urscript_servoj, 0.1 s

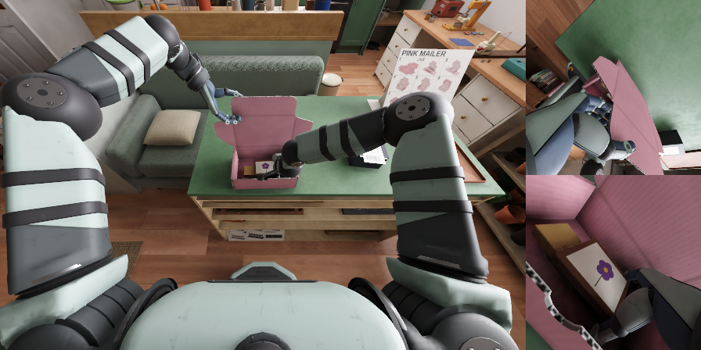R joints 112 11 48 107 47 28 -4, 510 -54 863, 3 0 -100, 100 9 3, 81, tips 13 -9 103, 18 85 105, 3 89 105, -11 90 102. L joints 121 18 56 56 55 -71 82, 583 74 1103, 17 -93 -33, 43 -23 87, 47, tips 13 -9 104, 17 -69 105, 3 -70 105, -11 -70 102. Torso joints 721. Base. Head 0 57. Camera 118 0 1441, 54 0 -84, 0 -100 0
servoj([1.9535, 0.1943, 0.8459, 1.8748, 0.8177, 0.4864, -0.0624]) # right
rq_move(0) # right
set_thumb([0.013, -0.009, 0.103]) # right
set_index([0.018, 0.085, 0.105]) # right
set_middle([0.003, 0.089, 0.105]) # right
set_ring([-0.011, 0.090, 0.102]) # right
servoj([2.1050, 0.3201, 0.9691, 0.9753, 0.9570, -1.2309, 1.4276]) # left
rq_move(105) # left
set_thumb([0.013, -0.009, 0.104]) # left
set_index([0.017, -0.069, 0.105]) # left
set_middle([0.003, -0.070, 0.105]) # left
set_ring([-0.011, -0.070, 0.102]) # left
set_torso([0.721])
set_base([0.000, 0.000, 0.0000])
set_head([-0.0017, 0.9992])

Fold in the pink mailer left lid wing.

servoj([1.9253, 0.1932, 0.8349, 1.8367, 0.7946, 0.4446, -0.1000]) # right
rq_move(42) # right
set_thumb([0.012, -0.005, 0.103]) # right
set_index([0.018, 0.075, 0.107]) # right
set_middle([0.004, 0.094, 0.105]) # right
servoj([2.0964, 0.2975, 0.9439, 0.9373, 0.9414, -1.2588, 1.4263]) # left
rq_move(104) # left
set_thumb([0.013, -0.010, 0.104]) # left
set_index([0.017, -0.070, 0.105]) # left
set_torso([0.720])
set_base([0.000, 0.000, 0.0001])
